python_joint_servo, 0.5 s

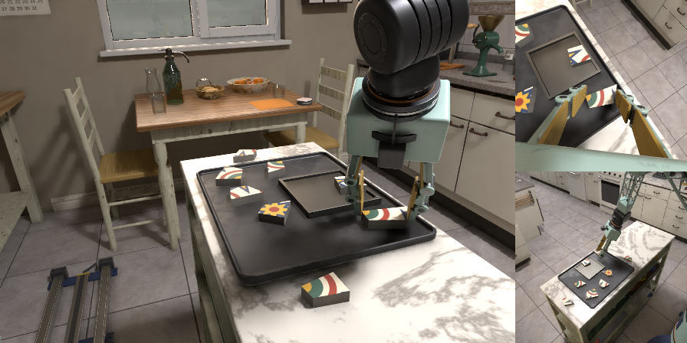R joints 15 49 113 -104 -26 -139, 808 -63 47, 28 36 -89, 78 -63 0, 75. Torso joints 220. Camera 435 -531 365, 27 88 -40, 95 -31 -4
arm.servo_j([0.264, 0.851, 1.978, -1.808, -0.445, -2.423])
arm.gripper.move(0.075)
torso.move(0.220)

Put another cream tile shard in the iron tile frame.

arm.servo_j([0.196, 0.770, 2.029, -1.778, -0.301, -2.092])
arm.gripper.move(0.069)
